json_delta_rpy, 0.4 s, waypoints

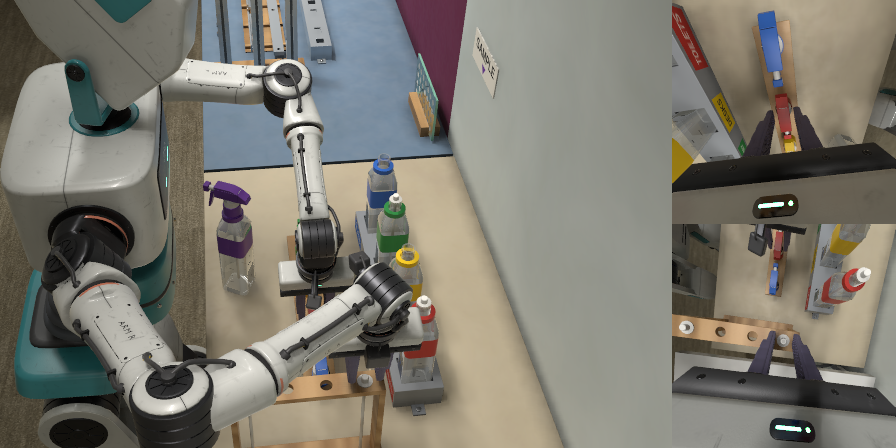R 429 -289 239, 0 25 -97, 100 0 0, 32. L 381 -23 66, 1 19 -98, -100 1 0, 36. Base. Camera 268 -1012 1241, 11 72 -68, 99 -13 2

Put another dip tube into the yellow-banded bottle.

{"right": {"position": {"x": 0.0, "y": 0.0, "z": -2.2}, "rotation": {"roll": 0.0, "pitch": -0.1, "yaw": 0.0}, "grip": 0.00}, "left": {"position": {"x": 0.0, "y": 0.0, "z": -0.2}, "rotation": {"roll": 0.1, "pitch": 0.0, "yaw": 0.0}}, "base": {"forward": -0.1, "left": 0.0, "turn_left": 0.0}}
